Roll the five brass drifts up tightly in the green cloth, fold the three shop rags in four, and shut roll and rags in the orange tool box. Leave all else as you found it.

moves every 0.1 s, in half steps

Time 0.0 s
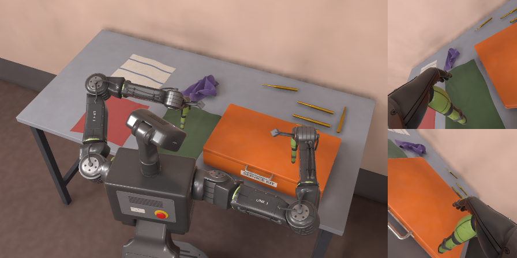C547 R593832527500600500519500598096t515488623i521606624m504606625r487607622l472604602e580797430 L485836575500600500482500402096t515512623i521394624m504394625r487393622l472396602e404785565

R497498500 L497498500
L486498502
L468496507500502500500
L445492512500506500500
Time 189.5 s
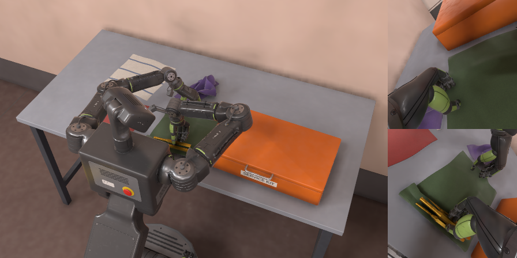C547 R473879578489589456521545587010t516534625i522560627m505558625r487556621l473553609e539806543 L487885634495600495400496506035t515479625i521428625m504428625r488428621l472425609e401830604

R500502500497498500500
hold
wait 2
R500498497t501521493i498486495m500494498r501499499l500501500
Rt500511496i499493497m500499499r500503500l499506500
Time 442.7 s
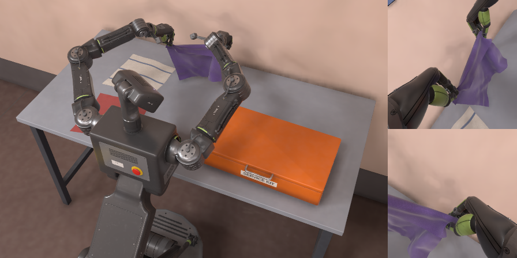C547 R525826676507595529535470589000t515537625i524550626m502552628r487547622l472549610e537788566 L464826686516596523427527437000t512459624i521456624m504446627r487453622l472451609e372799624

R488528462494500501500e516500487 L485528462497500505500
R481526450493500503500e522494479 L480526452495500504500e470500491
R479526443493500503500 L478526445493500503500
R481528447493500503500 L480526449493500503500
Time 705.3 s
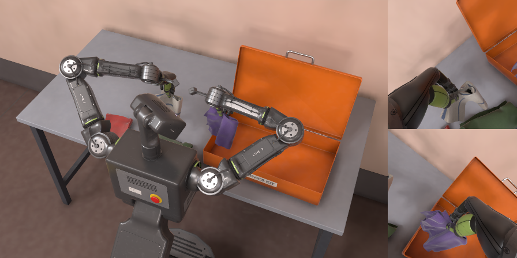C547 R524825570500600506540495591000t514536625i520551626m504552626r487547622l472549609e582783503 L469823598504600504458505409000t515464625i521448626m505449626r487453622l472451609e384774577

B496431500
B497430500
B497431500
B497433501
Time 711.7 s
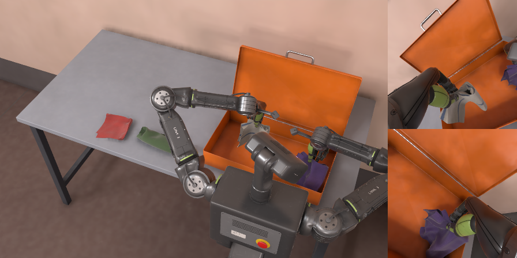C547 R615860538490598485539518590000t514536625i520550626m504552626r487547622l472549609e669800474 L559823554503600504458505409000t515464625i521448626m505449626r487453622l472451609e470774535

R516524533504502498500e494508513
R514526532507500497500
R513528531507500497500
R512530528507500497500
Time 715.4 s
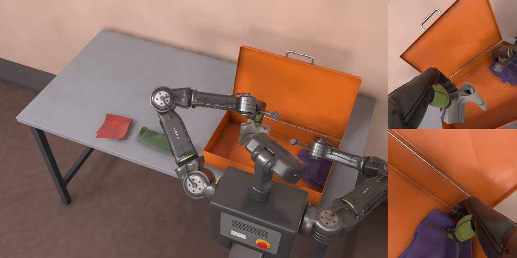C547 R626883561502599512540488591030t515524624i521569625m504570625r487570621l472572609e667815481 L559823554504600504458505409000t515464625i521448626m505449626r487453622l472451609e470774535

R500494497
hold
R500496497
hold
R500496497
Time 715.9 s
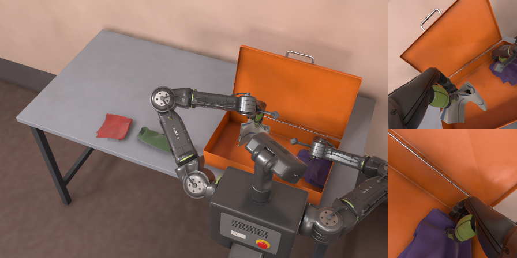C547 R626882561502599513540488591030t515524624i521569625m504570625r487570621l472572609e667815481 L559823554504600504458505409000t515464625i521448626m505449626r487453622l472451609e470774535

hold
hold
R500498497
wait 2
R498482496498500499500
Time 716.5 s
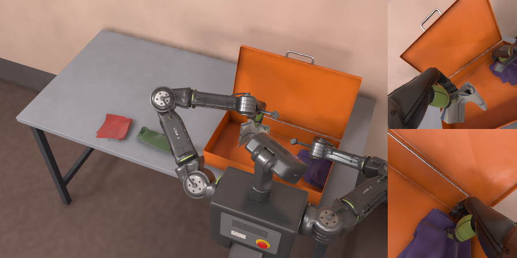C547 R626882561502599512540488591030t515524624i521569625m504570625r487570621l472572609e667815481 L559823554504600504458505409000t515464625i521448626m505449626r487453622l472451609e470774535

R496462492
R495442487497500500500
R495432479496500502500e504458488
R495428472496500502500
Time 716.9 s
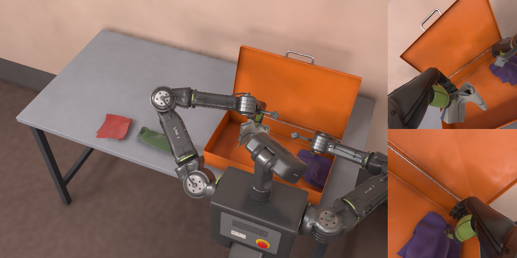C547 R625869558502599510540490591030t515524624i521569625m504570625r487570621l472572609e668809479 L559823554504600504458505409000t515464625i521448626m505449626r487453622l472451609e470774535

R500428466496500502500m500499500
R503432458494500501500
R505434452494500501500
R507438449496500502500
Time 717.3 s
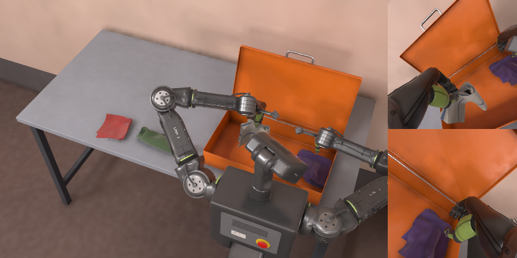C547 R625855548500600507540493591030t515524624i521569625m504569625r487570622l472572609e671801472 L559823554504600504458505409000t515464625i521448626m505449626r487453622l472451609e470774535

R506442446496500502500e514470456
R506448443496500502500e513472453
R507452441
R509458445497500500500
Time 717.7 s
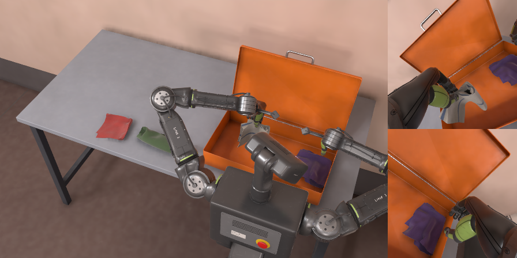C547 R627844536499600506540495591030t515524624i521569625m504569625r487570621l472572609e674796461 L559823554504600504458505409000t515464625i521448626m505449626r487453622l472451609e470774535

R507466451
R505478462
R502484472
R502490484
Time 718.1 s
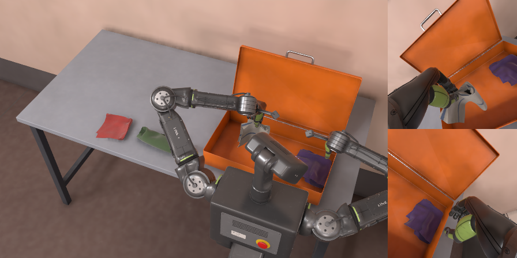C547 R628840529499600505540496591030t515524624i521569625m504569625r487570622l472572609e676795454 L559823554503600504458505409000t515464625i521448626m505449626r487453622l472451609e470774535

hold
hold
hold
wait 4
L503506492
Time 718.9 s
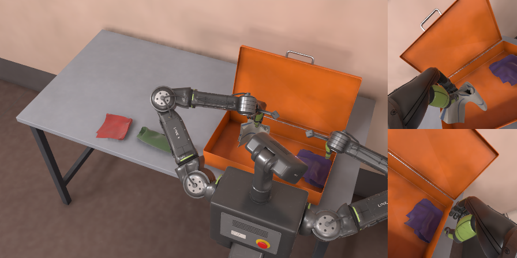C547 R628840529499600505540496591030t515524624i521569625m504569625r487570622l472572609e676795453 L559823554504600504458505409000t515464625i521448626m505449626r487453622l472451609e470774535

L510514485
R498498499 L518524478497500500500
L523530474
L523534474496498499500
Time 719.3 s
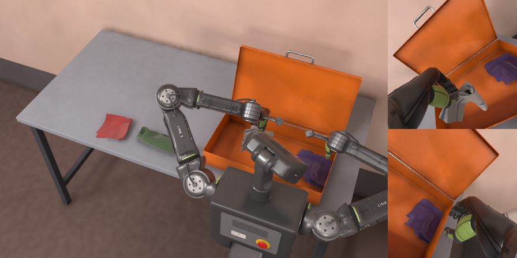C547 R628840529499600505540496591030t515524624i521569625m504569625r487570622l472572609e676795454 L563829550503600502459503409000t515464625i521448626m505449626r487453622l472451609e474773537

L522536476496498499500
L521536478497500500500
L521536478497500500500
L521538481494500501500e536498511
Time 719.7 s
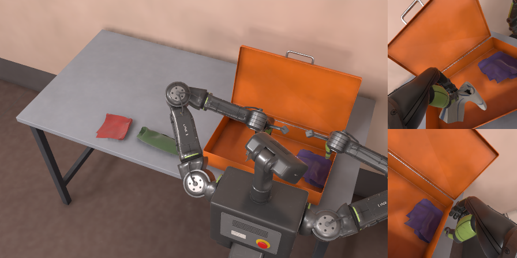C547 R628840529499600505540496591030t515524624i521569625m504569625r487570621l472572609e676795454 L568838545503600499459500409000t515464625i521448626m505449626r487453622l472451609e482774540

L522540483490500503500
L523540484489500505500
L519542487489500505500
L515540496488500504500
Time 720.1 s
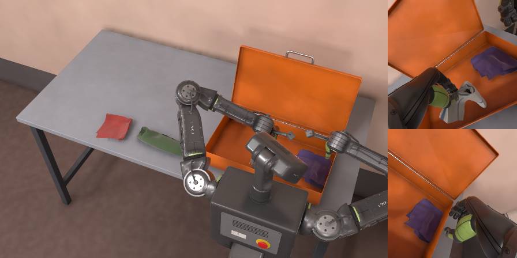C547 R628840529499600505540496591030t515524624i521569625m504569625r487570621l472572609e676795454 L573847543499600491459492409000t515464625i521448626m505449626r487453622l472451609e490775543

L510538507488498504500
L511536520489500505500
L513534531489500505500
L515530538
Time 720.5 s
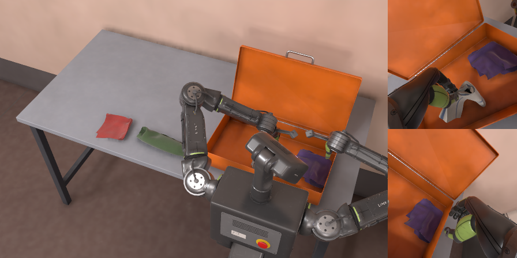C547 R628840529499600505540496591030t515524624i521569625m504569625r487570621l472572609e676795454 L576855548496598483460482410001t515464625i521448626m505449626r487453622l472451609e494781547

L515526538e516518509
L515524538e517514507
L514524536
L515526535503500500500
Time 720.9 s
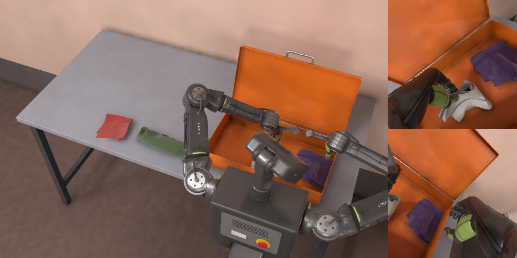C547 R628840529499600505540496591030t515524624i521569625m504569625r487570622l472572609e676795454 L579861556496598483460482410001t515464625i521448626m505449626r487453622l472451609e498785549

L513528534504500498500
L514530532507500497500
L513530531508500496500
L511530530508500496500
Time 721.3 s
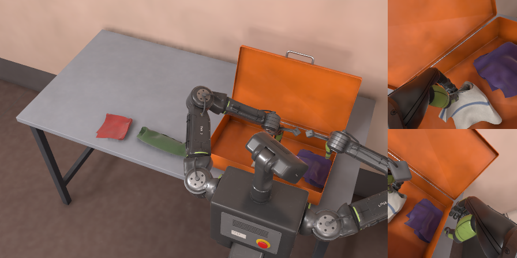C547 R628840529499600505540496591030t515524624i521569625m504569625r487570622l472572609e676795454 L583868563498599487460487409001t515464625i521448626m505449626r487453622l472451609e501790551

L511532530508500496500
L512534528512500494500
L512532528515500493500e515520506
L512532528516500492500e517518504
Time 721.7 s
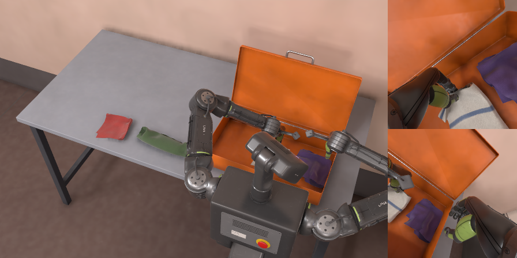C547 R628840529499600505540496591030t515524624i521569625m504569625r487570622l472572609e676795454 L585875569501600494459495409000t515464625i521448626m505449626r487453622l472451609e504795553

L511530530516500492500e513528506
L510526527517500493500e510528507
L510520524517500493500
L506514516515500493500
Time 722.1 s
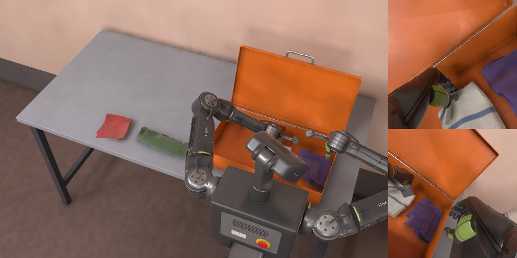C547 R628840529499600505540496591030t515524624i521569625m504569625r487570621l472572609e676795454 L589881577507599507459510409000t515464625i521448626m505449626r487453622l472451609e506800554

R497498498 L502508511511500495500
L501502506507500497500
hold
L498498499501500498500
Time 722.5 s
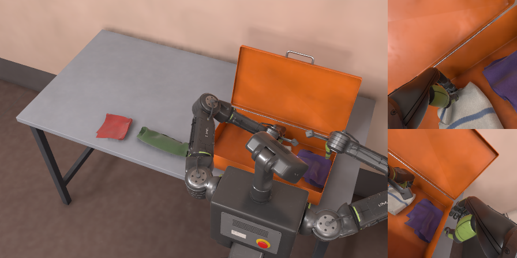C547 R628840529499600505540496591030t515524624i521569625m504569625r487570621l472572609e676795454 L589882578508599511460514410000t515464625i521448626m505449626r487453622l472451609e507802554

hold
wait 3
L497500500
hold
L496498499
